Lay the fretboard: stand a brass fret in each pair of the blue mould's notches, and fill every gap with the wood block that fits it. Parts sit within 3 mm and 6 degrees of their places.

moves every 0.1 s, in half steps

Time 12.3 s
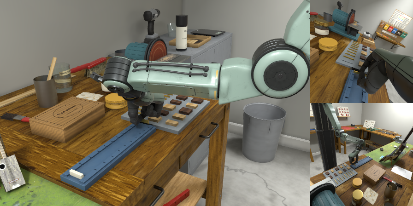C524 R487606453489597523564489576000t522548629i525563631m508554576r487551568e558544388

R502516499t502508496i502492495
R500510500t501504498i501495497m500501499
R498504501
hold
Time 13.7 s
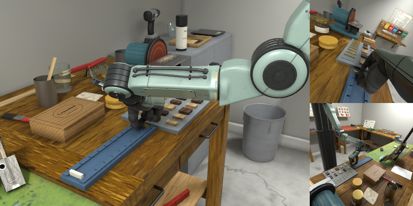C524 R487609453488597523564489576000t522547629i525563631m508555575r487551568e558543388

R504502502t501505498
R504500500
R505500497
hold
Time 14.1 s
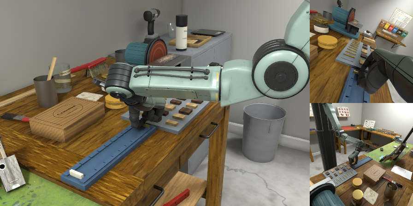C524 R488609453488597523564490576000t522547629i525563631m508555575r487551568e559544388

R501500497
R500500496t501507496i501494496m500499501
Rt501508496i501493496
R499500498t502509495i502492495
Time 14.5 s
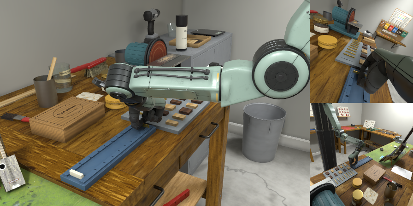C524 R488609453488597523564489576000t522547629i525563631m508554576r487551568e559544387

R498502501t502510494i502491494
Rt502511494i502490493
Rt501507496i501493496m500500499
R498500501t501504497i501495497
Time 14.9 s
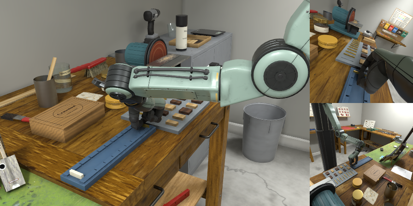C524 R488609453488597523564489576000t522548629i525563631m508554576r487551568e559544388

hold
R500500500
Rt501505498
hold
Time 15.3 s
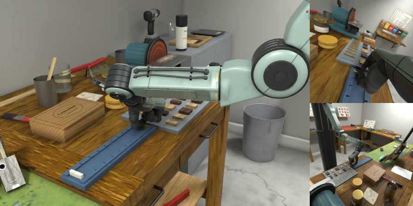C524 R488609453488597523564489576000t522547628i525563631m508554575r487551568e559544388

R500502500
Rt501504498i501496498
Rt500501499i500499499
R499500498t500499500i500501500
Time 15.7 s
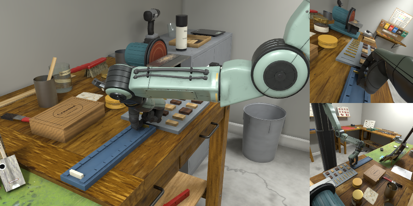C524 R488609453488597523564489576000t523547629i525563631m508554575r487551568e559544388

R498500497
R497498495t500498500i500501500
R498496497t500498500i500501500
R498494497t500496500i500503499
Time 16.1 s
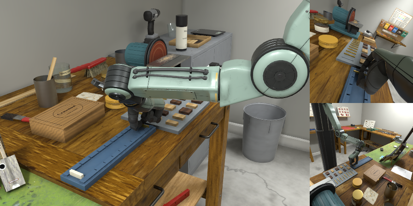C524 R487609452488597523564490576000t522546628i525566632m508554575r487551568e558544388

R499488498t500494500i499507499m500499504r500499503
R499482503t500496500i499508499m500499507r500497507
R500478516i499504500m500500507r500497508
R496478533i500500501m500500507r500499507
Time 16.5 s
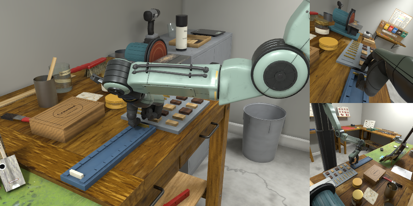C524 R487605453488597523564489576004t522541628i524573630m508553582r487548574e558544388

R494486550499500498500i500499500m500500507r500500505
R494496561498500497500i500499500m500500503
R492500567m500500503r500500502
R491500565499502498500
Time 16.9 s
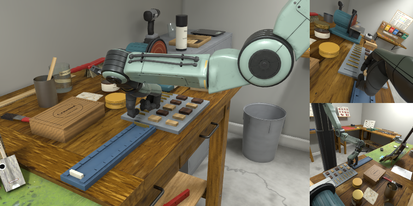C524 R485604466490597522564489576003t522540628i524572631m508553587r487548579e553539395

R494504561
R495510556500500500500
R498518533m500500501
R499520510500500500500
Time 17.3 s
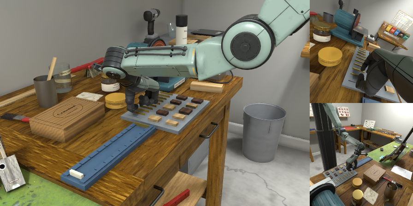C524 R484606478491597521565489576003t522540628i524572631m508552589r487548580e547533402

R500516500
R499508498
R499504498
hold
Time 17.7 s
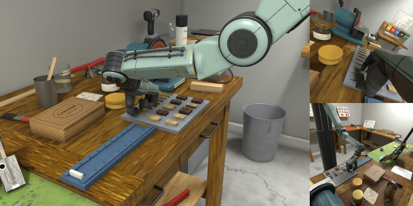C524 R484609478491597522565489576003t522540628i524572631m508552590r487548580e546532402

hold
hold
R498508501
R497516502
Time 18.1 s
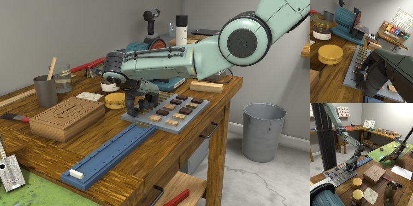C524 R484610478491597522565489575003t522540628i524572631m508552590r487548580e546532403

R497518502
R498516501500498500500
R500510500
R502508499t500501500i500499500
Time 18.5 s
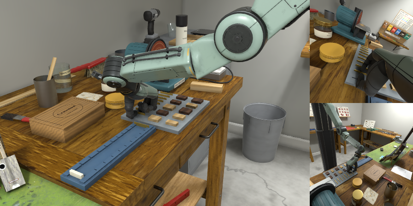C524 R483612478491597522564489576002t523541628i524572630m508552590r487548580e544530403

Rt500504501i501496501
R504508502
Ri500496501
R505508504t499503501i500495500
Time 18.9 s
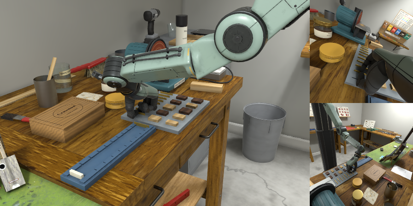C524 R483612478491597522564489576000t523545628i525568631m508552590r487548580e544530404

Rt499503500i500495500
Rt500503500
Rt500499500i500499500
Rt501503498i501497498m500500499r500500499
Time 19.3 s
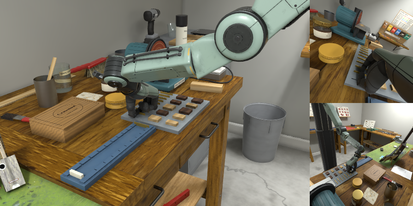C524 R484612479491597522564489576000t522547629i525564631m508552590r487548580e544530404

Rm500500497r500500497
R500506500m500500496
R500500500i500497499r500500497
R500494500t500504498i500496498m500500497r500501497
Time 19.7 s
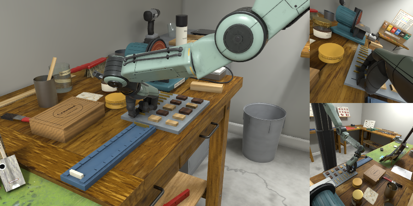C524 R484612479491597522564489576000t522547628i525564630m508552586r487549576e544530404

R502486499m500500497
R504476495t501505498i501495498m500500497r500501497
R504468491i501495497m500500496r500500497
R502462480t501504498i501496498m500500496r500501497
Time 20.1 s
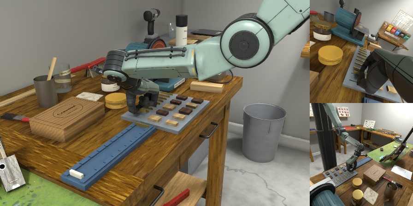C524 R484607478491597521564489576000t522547628i525563631m508553582r487550573e548533402

R500474452t501506497i501495497m500500496r500501497
R499488422i501494496m500501497r500501497
R500496408t501508496i501493496m500501497r500501497
R502500407t501509496i502492495
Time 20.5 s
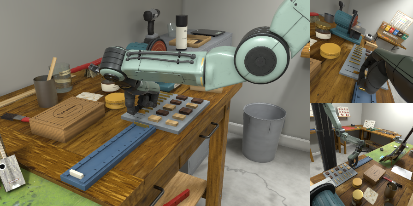C524 R485603463491597522564489576000t522547628i525563631m509553577r487551569e553539393

R502506418t501510495i502491494
R501512437i502490494
R500518463t502510495i502489494
R500520484t502509496i502491495
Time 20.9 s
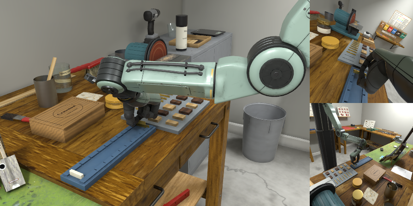C524 R485605449491597522564489576000t522548628i527563631m509554576r487551568e556542387

R500516496t501508496i500492495
R500508500t500504497i497496497m500501499
Rt502504498
R500502500
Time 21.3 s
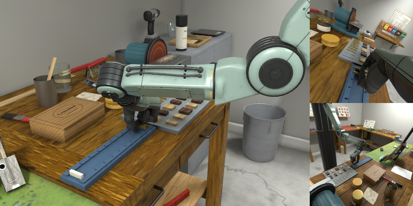C524 R485607448491597522564489576000t521547628i525563631m509554576r487551568e555542387

hold
hold
hold
R498500501505500509500
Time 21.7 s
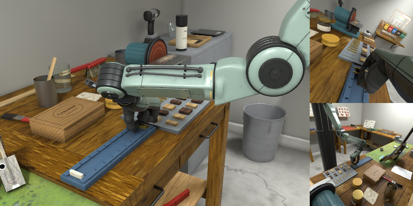C524 R485608448491597521564489576000t522547629i525563631m509555575r487551568e555542387

R497500499511500515500
R499502498508502509500t501506497i501495497
R499504498t501505497
R498504501
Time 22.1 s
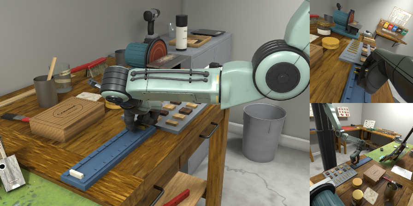C524 R484608448484595526565490575000t522547629i525563631m509555575r487551568e558544386

R498506501
R501504502
R504502502
Rt501507497i501494496
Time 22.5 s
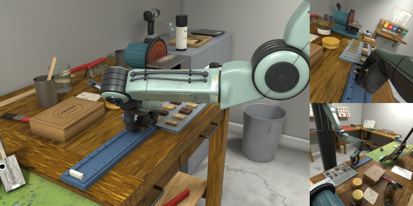C524 R484608449484595526565490575000t522547628i525563631m509555575r487551568e558544386

R502502503t501506498i501495497
R505502501
R505502497t501505498
hold
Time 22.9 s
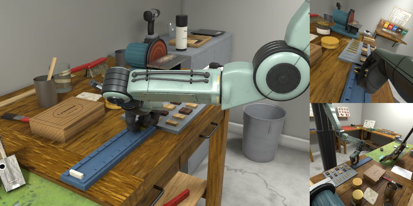C524 R485609449485595526565490575000t522547629i525563631m509555575r487551568e559544386

R500500496
hold
R498500497
R499502498t501506497i501494497
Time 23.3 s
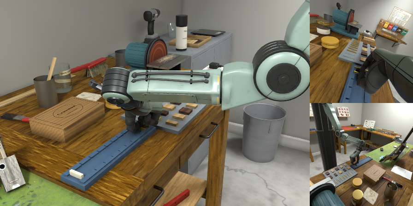C524 R485609448485595526565490575000t522547629i525563631m509555575r487551568e559544385

R498502501t502507496i502493496
Rt502508496i502492495
R498500501t501507496i501493495
R498500501t501505498i500495497
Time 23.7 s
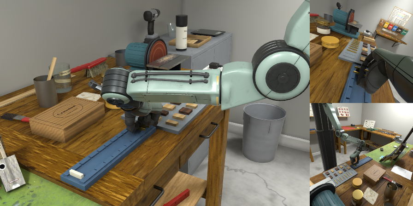C524 R485609449485595526565490575000t523548629i526563631m509555575r487551568e558544386

hold
hold
R500502500
Rt501503498i501496497
